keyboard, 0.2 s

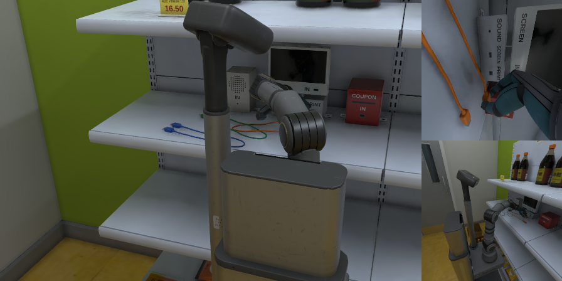R 278 546 1330, 69 72 -10, 30 -15 94, 4, tips 13 28 104, 13 52 105, 6 37 53. Base. Camera 593, -2 42 91, 100 4 0

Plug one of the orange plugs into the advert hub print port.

> a3 r2 s5 i4 q10 l1 x4
